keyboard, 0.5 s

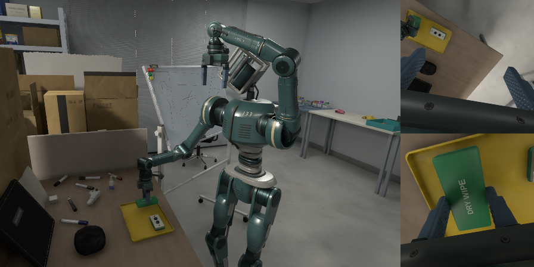R -265 748 1238, 0 100 0, 45 0 -89, 51. L 61 101 1089, 0 100 0, 66 0 -75, 110. Base. Camera 809, 1 28 96, 100 -4 0

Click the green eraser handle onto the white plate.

R> d17 r11 s64 e33 x10
